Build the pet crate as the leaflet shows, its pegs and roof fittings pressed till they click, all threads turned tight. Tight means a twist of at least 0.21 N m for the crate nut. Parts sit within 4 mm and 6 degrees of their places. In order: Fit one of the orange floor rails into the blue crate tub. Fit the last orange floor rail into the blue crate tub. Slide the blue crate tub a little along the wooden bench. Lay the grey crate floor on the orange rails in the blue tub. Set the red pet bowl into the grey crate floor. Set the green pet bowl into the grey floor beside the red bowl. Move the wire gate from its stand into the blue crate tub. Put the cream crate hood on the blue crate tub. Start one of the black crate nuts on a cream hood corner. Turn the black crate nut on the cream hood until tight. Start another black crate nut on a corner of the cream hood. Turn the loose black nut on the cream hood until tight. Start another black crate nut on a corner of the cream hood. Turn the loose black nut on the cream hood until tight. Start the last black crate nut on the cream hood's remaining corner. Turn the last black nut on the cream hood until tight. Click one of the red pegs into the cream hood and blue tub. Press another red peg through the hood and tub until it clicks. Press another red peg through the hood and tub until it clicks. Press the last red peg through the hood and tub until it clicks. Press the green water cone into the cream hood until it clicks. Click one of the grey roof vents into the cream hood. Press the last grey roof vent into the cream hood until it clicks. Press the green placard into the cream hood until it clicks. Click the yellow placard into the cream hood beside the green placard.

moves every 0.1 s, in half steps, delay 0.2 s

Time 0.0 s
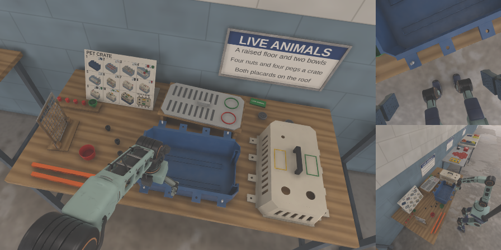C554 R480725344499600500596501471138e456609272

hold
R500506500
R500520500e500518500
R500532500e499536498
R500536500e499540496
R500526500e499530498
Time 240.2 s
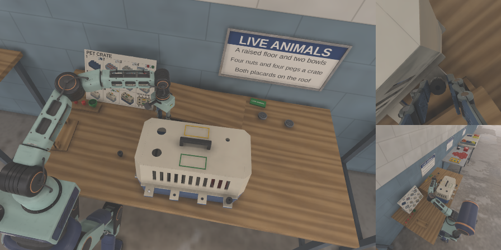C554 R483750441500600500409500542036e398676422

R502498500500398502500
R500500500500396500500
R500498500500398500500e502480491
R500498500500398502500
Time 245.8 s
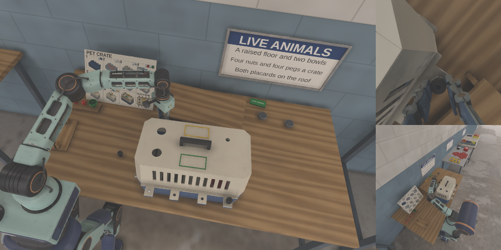C554 R484750441500600500431500573026e398678423

R498502500500506500509
hold
hold
hold
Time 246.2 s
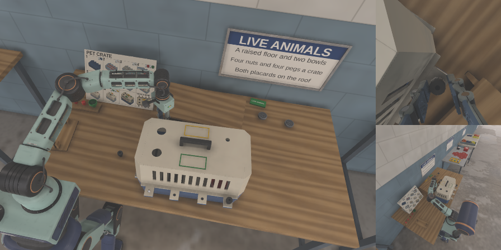C554 R483750441500600500433500574035e397678423

hold
hold
R500474500
R498450498500496500500
R487434498500484500500
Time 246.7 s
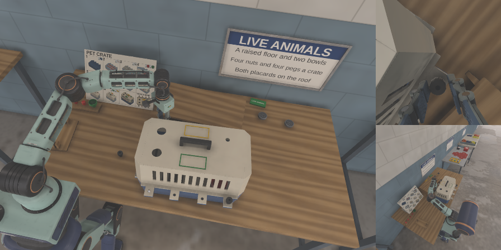C554 R484748441500600500433500574035e397677423

R475432499498470502500
R463432499500464502500
R455436496500464500500e458462494
R450442495500464500500e452466495
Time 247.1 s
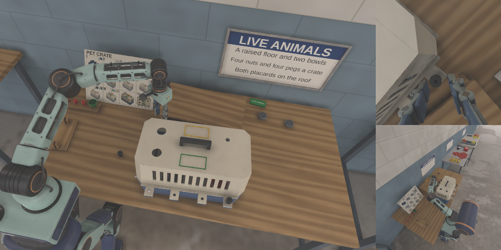C554 R479734441500600500420499560035e393668421

R446446496500464500503
R444450494500464500500
R439454491498464502503
R436464486498464502500
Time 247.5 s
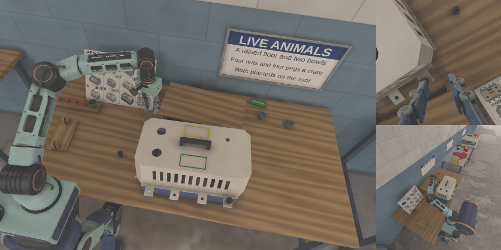C554 R467721440501600501407500536038e381659419

R435480480498464500500e435470482
R434500472498462500500e432478483
R437520467498464502503e435482482
R449538465500464502500e448486483
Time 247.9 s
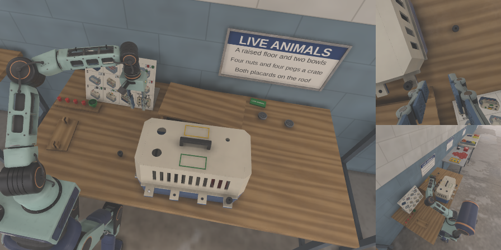C554 R452717435500600500400500508040e367652414

R459552467500464500500e459490486
R466560470498464500500
R468564473498464500503
R469566475500464500500
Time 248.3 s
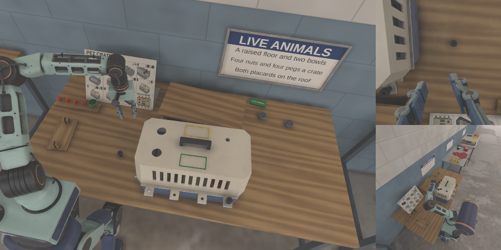C554 R442728428500600501402500480043e356649411

R471566477500464500500
R473568477500464500500e487502498
R472570479500462500500
R472568479498462500500
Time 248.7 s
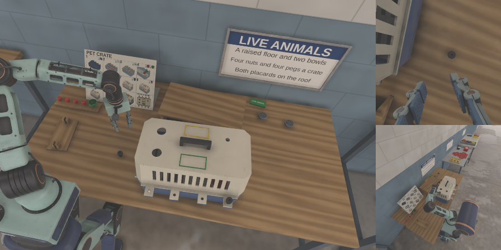C554 R436743422500600501411500454046e352648409

R474568479500464500500
R476566480500466500500
R478560482500468500500e503506506
R483546487500478500500
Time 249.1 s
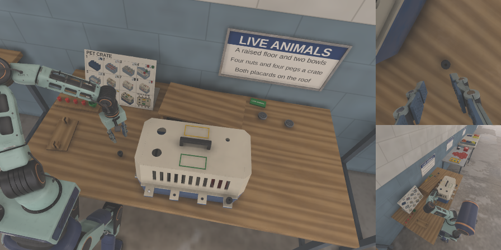C554 R430758418500600500428500431046e352648408

R488532490500488500500
R493516493500494500500
R498504498
hold
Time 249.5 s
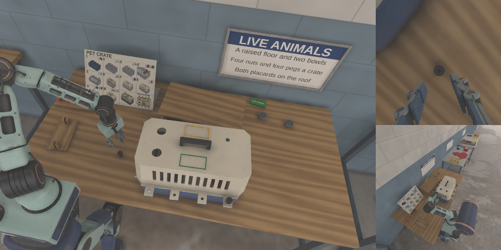C554 R427765415500600500436500423046e353649409

hold
R500520500
R500540500
R502558500
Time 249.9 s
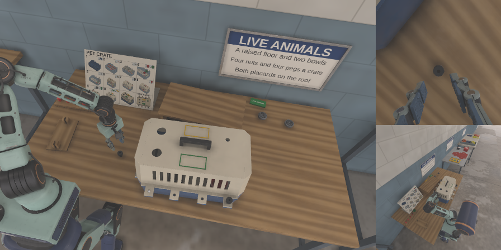C554 R427767415500600500436500423046e353649410

R502564498e524534530
R502562498e522536528
R500552500502500500500e518530521
R498538500e513522514
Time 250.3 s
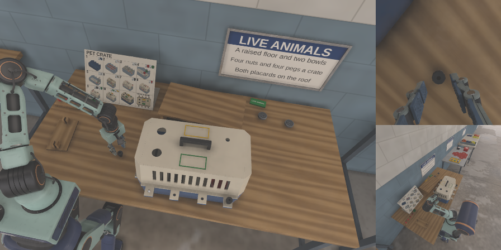C554 R427781415500600500436500423046e358656416

R498526500e508516511
R500512500
hold
hold
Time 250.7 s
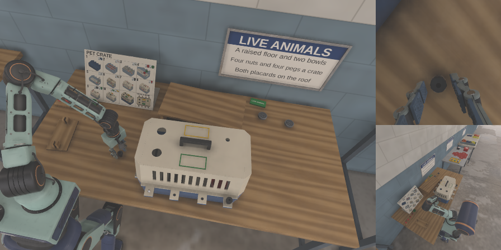C554 R427787415500600500436500423046e360660419

R500500500500500500470
R500500500
hold
hold
hold
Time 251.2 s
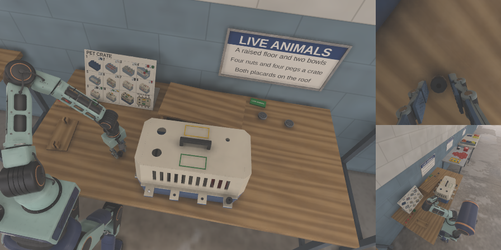C554 R427787415500600501436501423029e360660419

hold
hold
hold
R500474500500496500500
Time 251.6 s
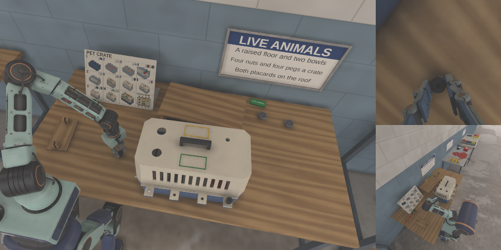C554 R427787415500600501436501423026e360660419

R500444500500490500500
R502420500500480500500
R506404499498470500500e479446455
R508396499498464502500e479446453
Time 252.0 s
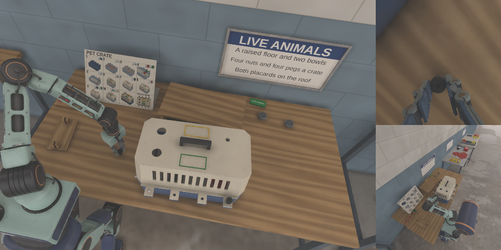C554 R427778415500600501441501420026e357652413

R512396498498464500500e485448452
R518396497500464500500e493450451
R522398496500462500500
R527398491498462500500
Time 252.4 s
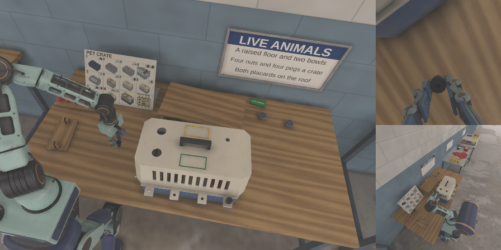C554 R429756415500600501464501407026e354640402

R532400486498464500500
R541404478498464500500e522464457
R547410469498462500500e529468460
R551416460500462500500e536466456
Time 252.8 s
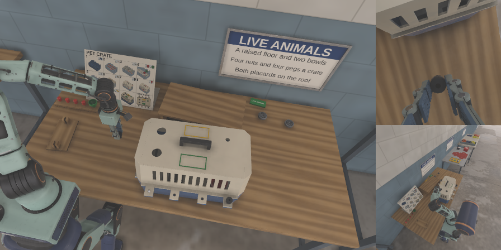C554 R435733412500600501491501400026e357631391

R556424451500464500500
R560432440500464500500
R559442434498464500500
R556452428498464500500
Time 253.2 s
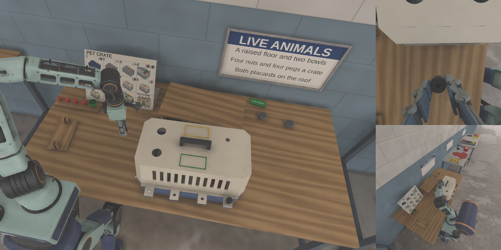C554 R447716403500600501520501402026e366623380

R556460422500464498500
R553470415500464498500
R548482409500464500500e537488460
R541498405498462500500e534492465
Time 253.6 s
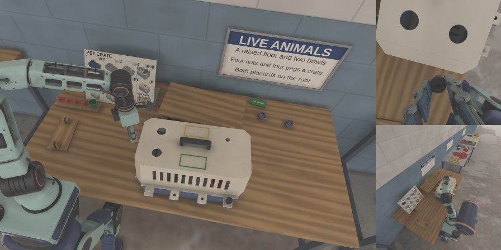C554 R459705386500600501546501411026e376618369

R537512403498464498500e531494470
R527532409500464498500e531498480
R523552418500462500500
R519574439498464500500
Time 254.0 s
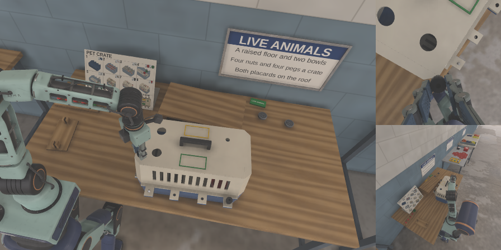C554 R468706365500600501569501428026e383617362

R514590459498464498500
R510596480500464498500
R509590492500468498500
R506572499500474498500
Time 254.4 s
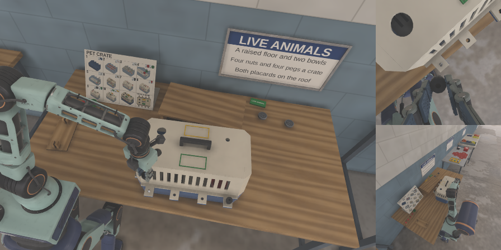C554 R472723353499600500586501450026e394620366

R502548502500482498500
R500524502e510508512
hold
R500500500500500500500
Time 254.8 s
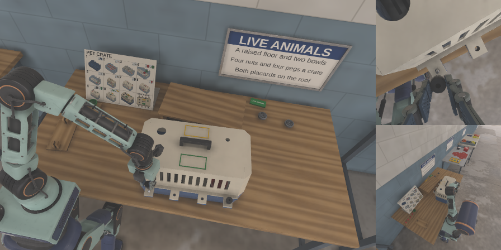C554 R473737352500600500594500465026e399623370

hold
R500502500
R500518502
R498536502
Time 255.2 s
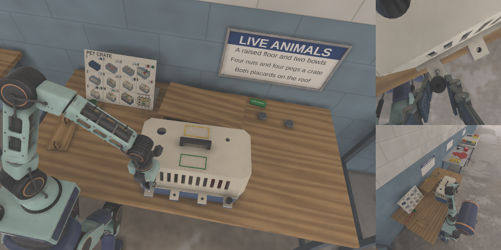C554 R473738352500600500594500465026e399623370

R498540502
R498534502502498500500
R500526500
R500522500500500500500
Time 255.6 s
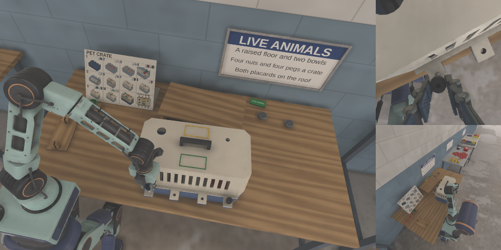C554 R472745353500600500594500465026e403625372

R500514500
hold
hold
R500502502500544500500
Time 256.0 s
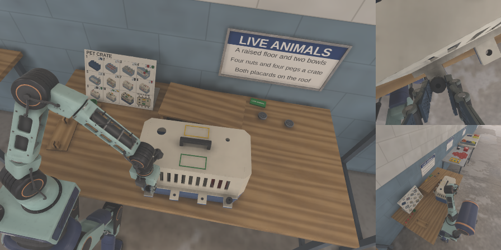C554 R472749352500600501594500466026e405626373

R500502502500590500500e499518539
R500502502500606500500
R500502502500604500500e501526549
R500502502500604500500
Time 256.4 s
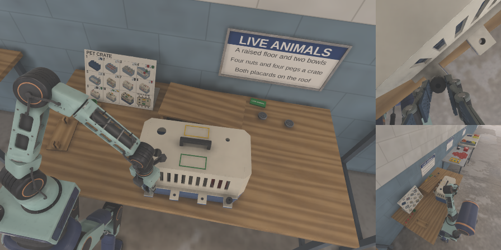C554 R472749353500600501571501430026e405629379

R502502502500606500500
R502502500500608502500e505536550
R502502500498606502500
R502502500498606500500
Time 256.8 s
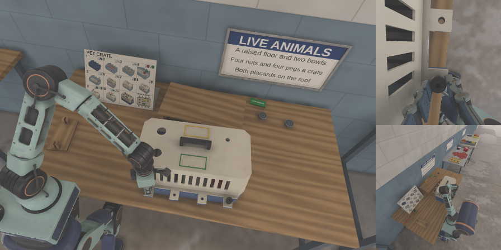C554 R472749353500600501499501400026e405636389

R500502500498606500500e505544548
R500502500498604500500
R500502498498606500500
R500502498498606502500e510550541
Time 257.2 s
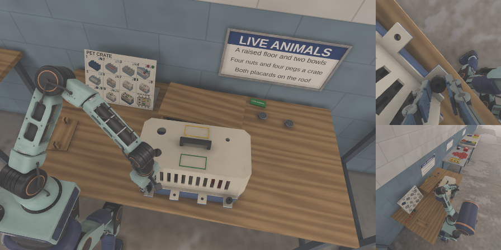C554 R472749353500600501428501431026e406644399

R500502498498606502500
R498502498498606502500
R498502498498606502500e510550533
R498502498499606504500
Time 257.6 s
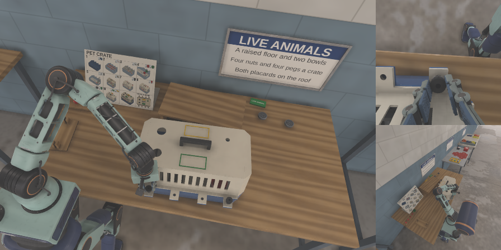C554 R473749353501600501400501504026e408653406

R496502499499606504500
R496502499499606504500e512546522
R496502499499606504500
R494502499501606504500e513544516
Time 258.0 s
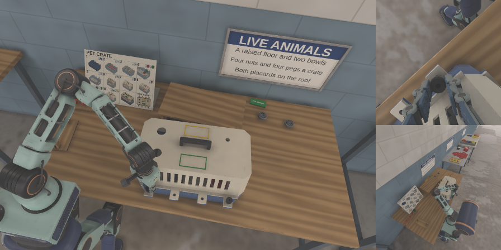C554 R473749353501600501434500575026e410663412

R494502499500606502500
R494502501500604502500
R494504501501598504500e510536510
R494502501501562504500
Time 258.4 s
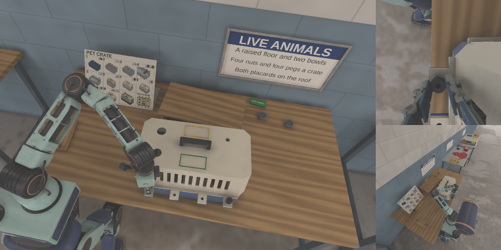C554 R473749353501600500507500600026e411671415

R494502501500522502500
hold
hold
R494502503500454502510
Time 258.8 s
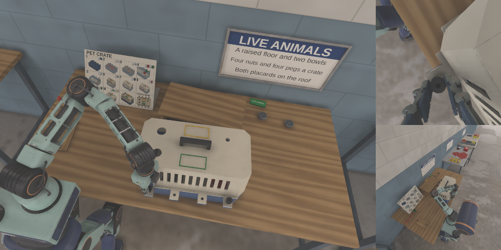C554 R473749352501600500544499590026e412675416

R494502503500406502500e494470491
R498502500502390502500
R500500498502392500500e495462485
R500498500502392500500
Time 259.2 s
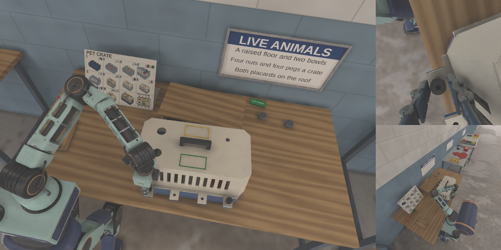C554 R472749353500600500500500600037e411669414

R498498500500392500500e491460483
R500500500500392500500
R500500500502392500500e492460479
R502500500502392498500
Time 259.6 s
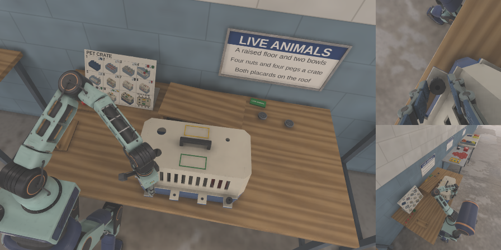C554 R472749353499600500426499567037e409660410

R502500500500392498500
R500498500500392500500e492458471
R500498500500392500500
R500500500500392500500e493458465
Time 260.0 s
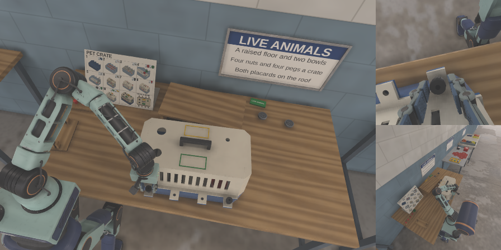C554 R473749353500600500400500492037e408650404

R500500498502392500500
R502500498502392500500e496460460
R500500500500392500500
R500500502500392498500
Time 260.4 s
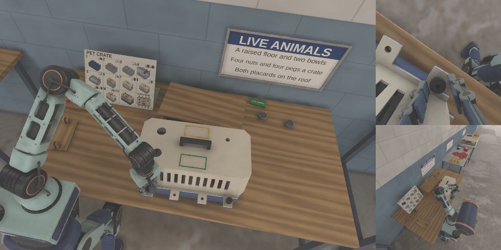C554 R473749353500600501439500421037e407641395

R502498500502392498500e495462454
R500498498500394500500
R500500500500392500500
R500500500500392500500
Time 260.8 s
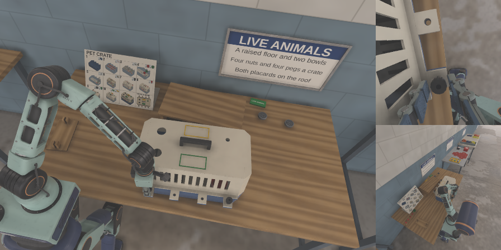C554 R473749353500600501517501401037e406633385

R500500500500392500500e498478458
R500500500500392500500
R500500500502392500500
R500498498502390500500e501484461
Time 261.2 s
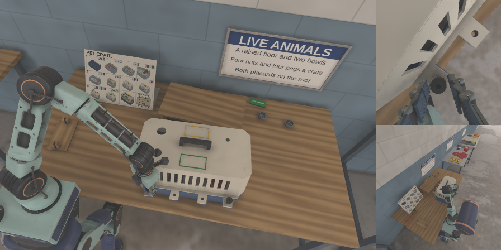C554 R472749353500600500584501446037e405627375

R500500500500400500481
R500500502500444500500
R502500500500496500500
R500500498500550500500
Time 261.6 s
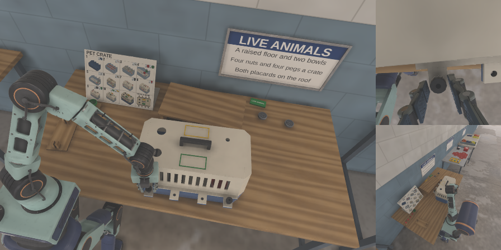C554 R472749353499600501598501518032e406625368

R500500498500590500500
R500500500498606500500e498516541
R500500500498608500500
R500500500498608500500e499522549
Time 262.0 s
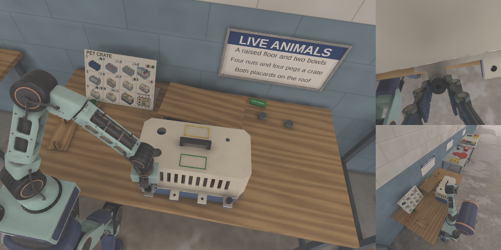C554 R473749353500600501596501474026e405627373

R500500500498606500500
R500500500498606500500e502528551
R498500500498608502500
R498500500498606502500e503536550
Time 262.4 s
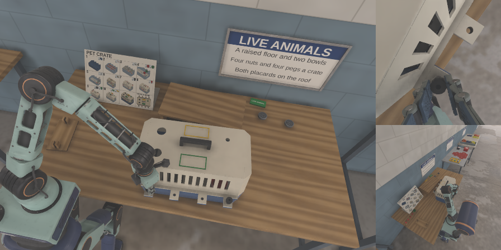C554 R473749353500600501546501411026e405632384

R498500500498606500500
R498500500498606500500e503540550
R498500500498608502500
R498500500498608502500e507546546
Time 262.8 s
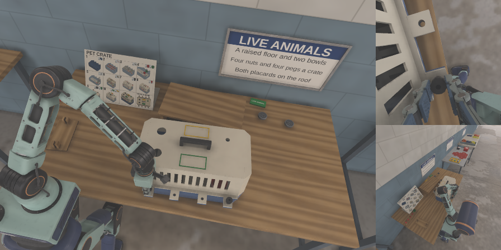C554 R473749353500600501467501406026e406640394

R498500500498606502500
R498500500498606502500e507548539
R498500500498608502500
R498500500498608502500
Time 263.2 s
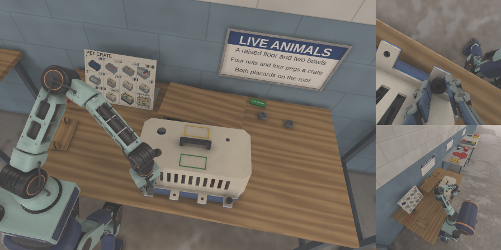C554 R473749353501600501408501460026e407649403

R498500500498608502500e510548531
R498500500499608504500
R498500500501606504500e513546524
R496500501500608502500
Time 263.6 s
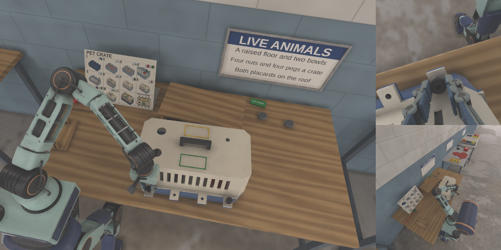C554 R473749353501600500408501540026e409659410

R496502501500608502500
R496502501500608502500e509540517
R496502501500608502500
R496502501500608502500e510540512
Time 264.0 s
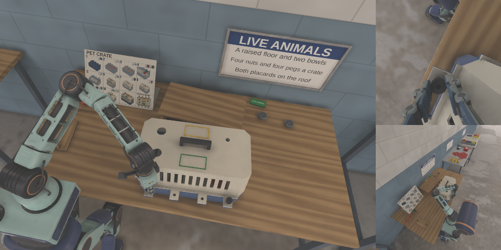C554 R473749353501600500466500594026e411668414

R496502501500600502500
R496502501500562502500
hold
hold
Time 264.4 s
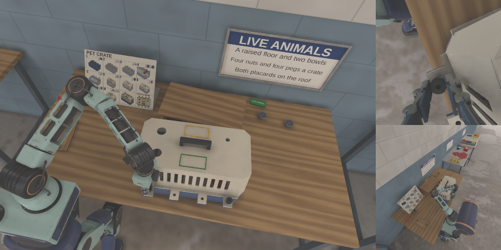C554 R473749353501600500540499592026e412675416

R496502501500500502500
hold
hold
R496502501500452502510e501488494
R496502501500406502500
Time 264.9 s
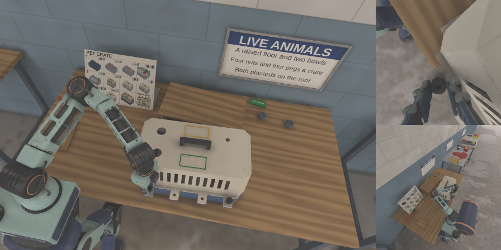C554 R473749353501600500544499590026e412675416

R496502501502392502500e495462487
R500498500502390500500
R502500498500392500500e493460483
R502500500500392500500
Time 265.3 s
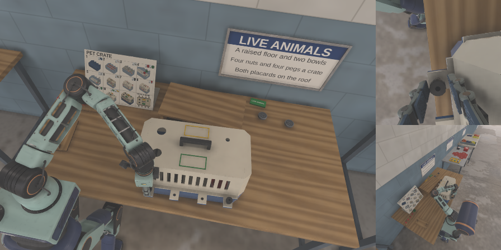C554 R472749353500600501479499598036e411668414

R502500500502392500500e494460481
R500498500502394500500
R500500500500392500500e492458477
R500500500500392498500
